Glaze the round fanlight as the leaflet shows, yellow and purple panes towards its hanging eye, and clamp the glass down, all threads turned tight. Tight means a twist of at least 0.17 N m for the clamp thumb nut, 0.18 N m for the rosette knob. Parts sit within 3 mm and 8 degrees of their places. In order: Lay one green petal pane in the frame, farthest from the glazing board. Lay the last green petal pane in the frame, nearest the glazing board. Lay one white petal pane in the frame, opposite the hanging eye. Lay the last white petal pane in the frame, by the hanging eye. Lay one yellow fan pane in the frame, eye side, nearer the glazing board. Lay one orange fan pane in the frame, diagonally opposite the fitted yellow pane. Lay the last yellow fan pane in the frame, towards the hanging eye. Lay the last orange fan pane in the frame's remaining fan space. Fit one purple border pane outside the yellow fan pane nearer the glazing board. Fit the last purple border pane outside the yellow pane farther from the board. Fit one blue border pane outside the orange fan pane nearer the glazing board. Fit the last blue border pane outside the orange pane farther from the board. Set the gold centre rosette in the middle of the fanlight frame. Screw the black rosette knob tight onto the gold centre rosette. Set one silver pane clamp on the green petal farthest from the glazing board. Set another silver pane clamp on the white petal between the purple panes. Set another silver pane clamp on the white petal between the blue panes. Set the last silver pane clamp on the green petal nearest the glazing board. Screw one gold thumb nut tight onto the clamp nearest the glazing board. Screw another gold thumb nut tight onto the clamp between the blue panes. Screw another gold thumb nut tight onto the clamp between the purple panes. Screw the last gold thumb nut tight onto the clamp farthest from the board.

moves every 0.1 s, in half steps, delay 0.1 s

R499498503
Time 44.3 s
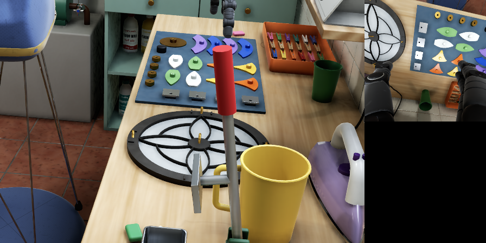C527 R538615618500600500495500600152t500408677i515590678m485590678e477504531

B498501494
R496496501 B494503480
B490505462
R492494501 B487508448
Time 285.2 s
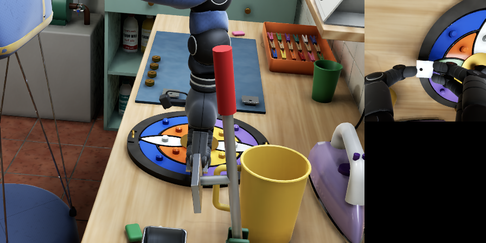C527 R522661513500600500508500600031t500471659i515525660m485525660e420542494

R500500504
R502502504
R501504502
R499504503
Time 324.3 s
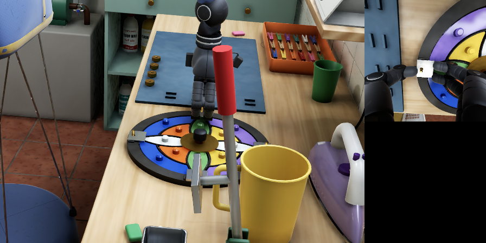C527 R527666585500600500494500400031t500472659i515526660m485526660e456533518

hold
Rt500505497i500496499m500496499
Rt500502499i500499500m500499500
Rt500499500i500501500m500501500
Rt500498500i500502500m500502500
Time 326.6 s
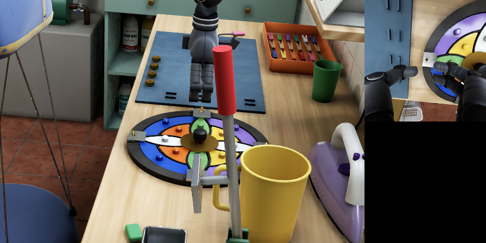C527 R523655589501600500501500400030t500473658i515526659m485526659e452526519

R428488594499458503500t500503500i500499500m500499500e521478528
R425494597501456502500t500501501e526480532
R424500598501456502500e532486536
R425506596501458502500e538494540
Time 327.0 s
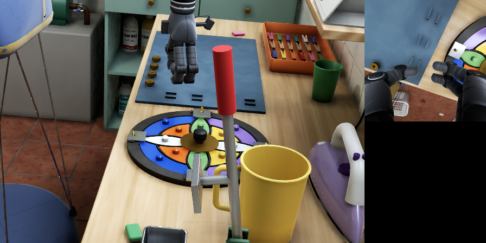C527 R509652608500600499531499405028t500474658i515525660m485525660e457521525

R435514584503462501500e539502537
R446522570503468501500
R465530544501480502500
R480534524501490502500
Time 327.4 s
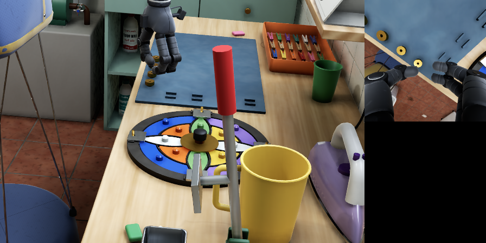C527 R495655625500600499556499417028t500474659i515525660m485525660e465519535

R493528510
R497518503
hold
R499500503
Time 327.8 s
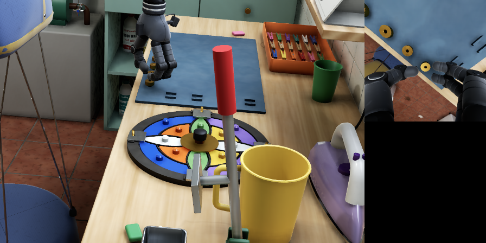C527 R493662628500600500559500420028t500474659i515525660m485525660e470523537

hold
hold
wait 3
R498502501
R496506502
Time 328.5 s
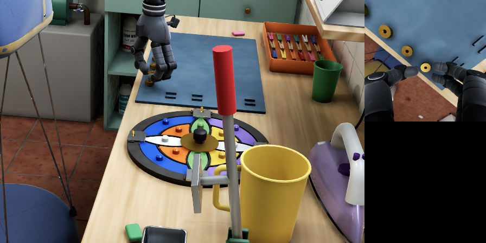C527 R493662628500600500559500419028t500474659i515525660m485525660e470524537

R496514502
R499518503
R499516503
R498512501
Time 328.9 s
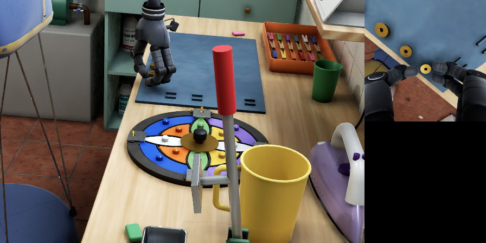C527 R493665628500600500559500419028t500474659i515525660m485525660e471526537

R498508501
R499504503
hold
hold
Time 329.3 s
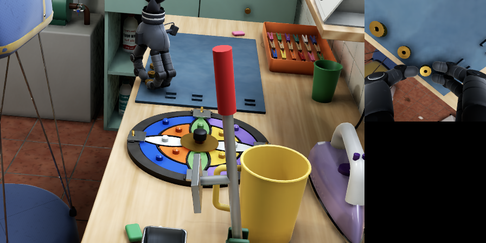C527 R493667628500600500559500419028t500474659i515525660m485525660e472528537

Rt500504500i500496500m500496500
Rt500505500m500495500
Ri500496501
Rt500503500i500496500m500495500
Rt500503500i500495500m500495500
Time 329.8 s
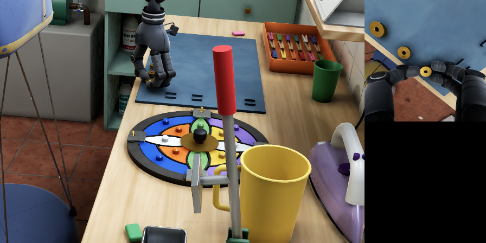C527 R493667628500600500559500419020t500478659i515521660m485521660e472528537

Rt500503500i500495500m500495500
Rt500498500i500495500m500501500
Rt500500499i500500499m500499499
Rt500502498i500499499m500498499
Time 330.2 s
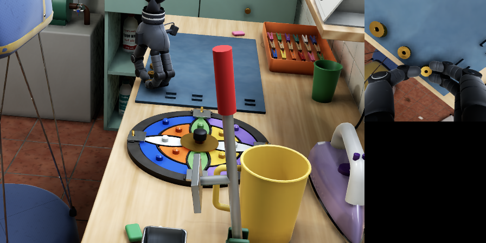C527 R493667628500600500559500419015t500479659i515517660m485518661e472528537

Rt500504498m500497499
Rt500503499
Rt500503499i500499500m500497499
Ri500498499
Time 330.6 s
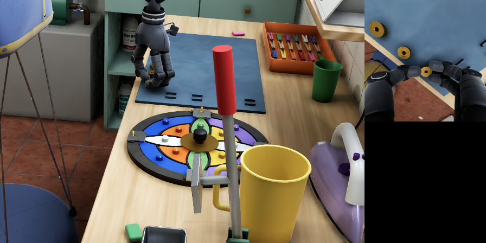C527 R493667628500600500559500419014t500480658i515517660m485517660e472528537

hold
Rt500503499m500496499
Ri500497499
R498496501
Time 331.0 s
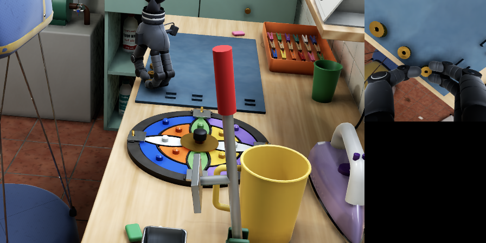C527 R493667628500600500559500419014t500480658i515517660m485517660e472528537

R498492501e492494493
R499480503e489484494
R499466503
R502452499
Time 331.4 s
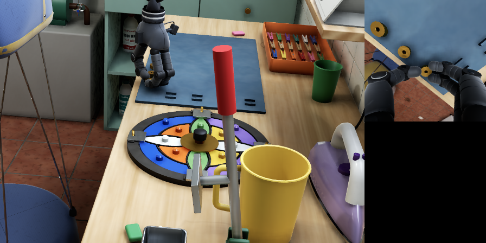C527 R493666628500600500559500419013t500480658i515516660m485516660e471526537

R507444492500498500500
R523450472
R543460450500496500500e455484463
R561476426500494500500t500504499m500496498e454496457
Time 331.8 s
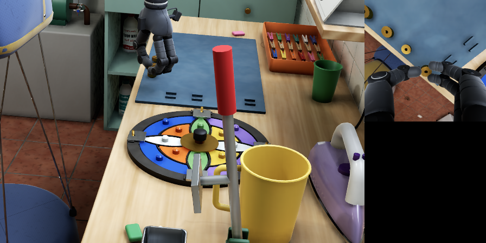C527 R495656625500600500560500420013t500480658i515516660m485516660e465520534

R577484413500494500500e458504455
R581494406500494500500t500504498i500497498e465510461
R579500407497494499500e475516469
R575506409497494499500e485520476
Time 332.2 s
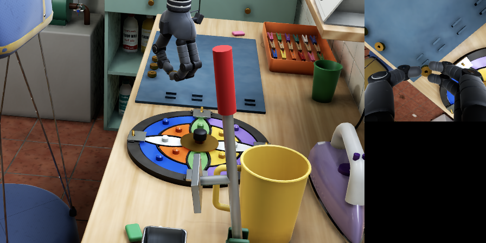C527 R511652607499600501563501423013t500481659i515516660m485516660e456520525

R570512418497494499500e491518480
R552522439499494498500
R532530464
R514526483
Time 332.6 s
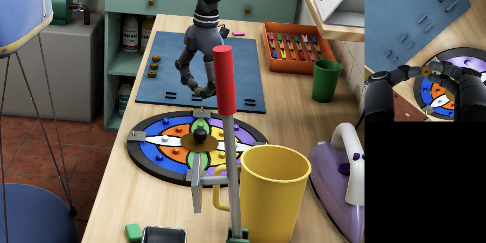C527 R524655591499600501566501425013t500481658i515516660m485516660e454524521

R503516497497500497500
R497508503
hold
R499498503
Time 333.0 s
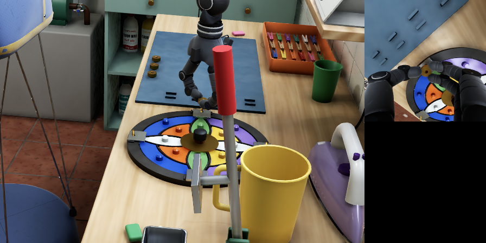C527 R527660587500600500567500426013t500481658i515516660m485516660e455526521

hold
hold
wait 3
Rt500503499m500495497
hold
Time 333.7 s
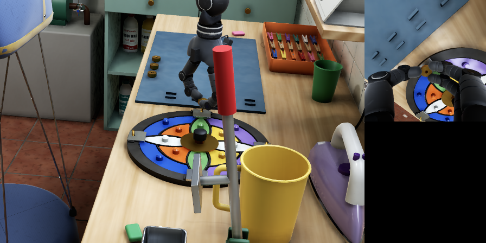C527 R527660587500600500567500426013t500481658i515516660m485516660e455526521

hold
R499498503
R499500503
R499502503
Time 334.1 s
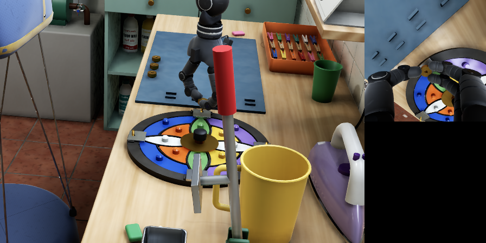C527 R527661587500600500567500426013t500481658i515516660m485516660e456527521

R497502503
R497504503
R499504503
R498504501
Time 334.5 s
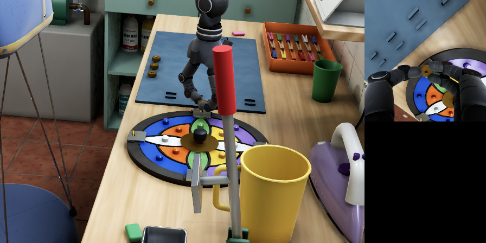C527 R527662587500600500567500426013t500481658i515516659m485516660e456527521

R499502503
R499502503
R499498503
hold
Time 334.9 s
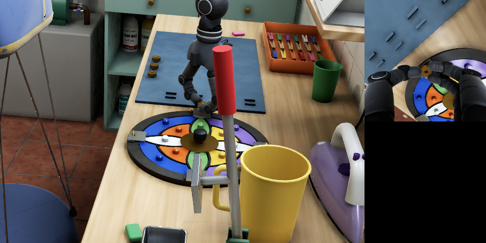C527 R527663587500600500567500426013t500481658i515516659m485516660e456528521

hold
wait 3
R499502503t500507498i500494497m500492496
R499508503500506500500t500511495i500490495m500489494
R499506503500540500500i500491495
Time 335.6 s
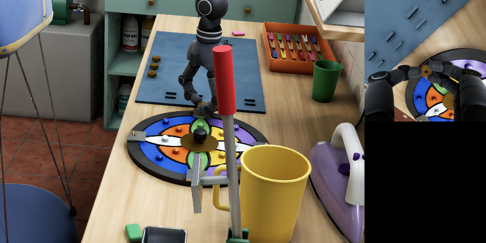C527 R527664587500600500567500426012t500481658i515516659m485516660e456528521

R501502502500578500500t500509496i500491496e500522489
R500500500500598500500m500491495
R500500500500602500500t500508497
R500500500498600501500i500492496m500492496e503524492
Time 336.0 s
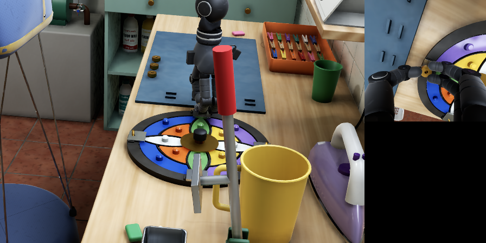C527 R527664587500600500517500401011t500482658i515516659m485515659e456532519

R500500500498600501500
R500502500498602501500
R499500498500602500500e498524490
R499500498500600500500t500507497i500493496
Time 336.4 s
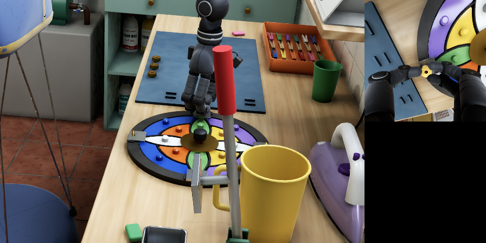C527 R528664587500600500446500416011t500482658i515515659m485515659e456536517

R497500499500600500500
R497500499498602501500m500493496e500524491
R497502499498602501500
R498500501500600500500e499520494
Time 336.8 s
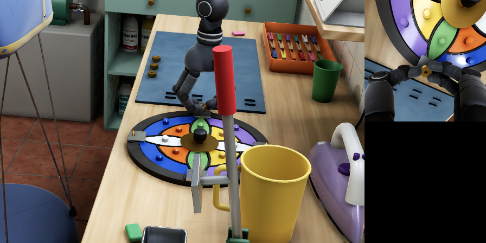C527 R528664587500600500403500474012t500481659i515515659m485515659e456540516

R497500499500602500500
R497500499500600500500
R498500501500600500500e499522492
R496500502500598500500
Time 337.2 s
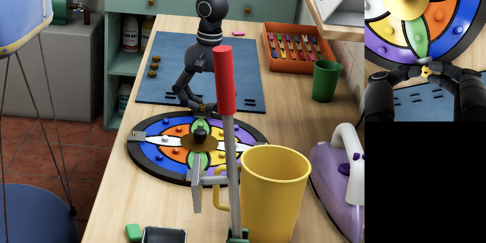C527 R527664587500600500411500545012t500481658i515516658m485515659e456544514

R496498502500598500500
R496498502500596500500e497520493
R496498502500596500500
R496498502498596501500
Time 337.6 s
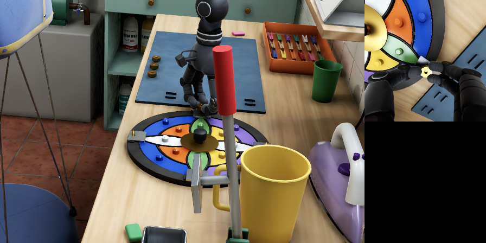C527 R527664586500600500462500593012t500481658i515516658m485515659e455548513

R497498503498598501500e499518494
R497498503500598500500
R497498503499596498500e498516495
R499498503498594501500
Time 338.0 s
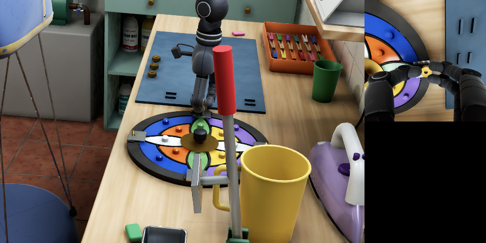C527 R527664587500600501532500595012t500481658i515516659m485515659e455551512

R499498503500596500500
R499496503500598500500e498514496
R499496503497596499500e499502498
R500496504497594499500e502482505
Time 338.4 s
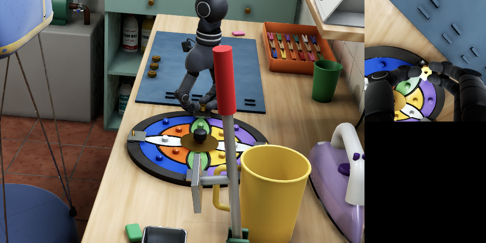C527 R527664587499600501586500551012t500481659i515516659m485515659e455554511

R499496503500594500500t500504498i500496499m500496498e499486503
R501496502500594500500t500501500i500500501m500499500
R501496502500582500500t500498500i500502500m500502500
R499498503500518500500t500497500i500503500m500503500e500504500
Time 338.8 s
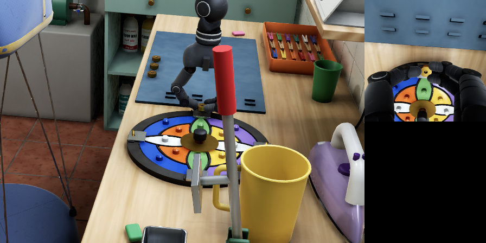C527 R527664587500600501599500485013t500480659i515516659m485516660e455552512

R499498503500446500500i500504499m500503499
R499496503500410500500
R498496501500402500500i500501500e498486501
R497496499499402498500t500499499m500501500
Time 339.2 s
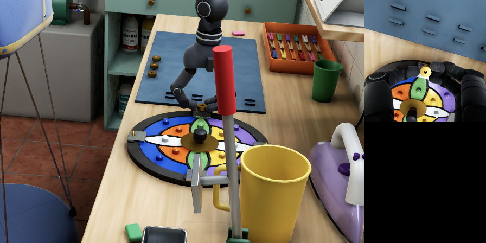C527 R527664587500600501597500522019t500477659i515519658m485519659e455551512

R498496501499402498500
R498498501500402500500t500500499i500500501m500501501e502488505
R498498501500404500500t500501500i500501501m500502501
R500496500500404500500
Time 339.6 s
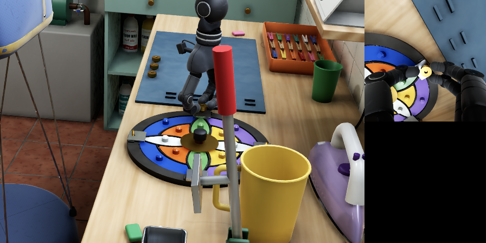C527 R527664587500600500558500581020t500477658i515519659m485519659e455548513

R499498503500402500500e502488505
R501498502500404500500i500501500
R499496503500404500500e500482504
R498496501500402500500
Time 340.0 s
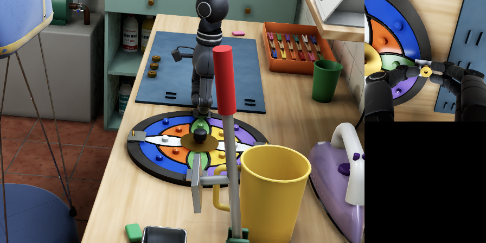C527 R527664586500600500491500600020t500478658i515520660m485521660e456545514

R499496503500402500500
R501498502500402500500e503486507
R501496502502404499500
R499496503502402499500e501484506
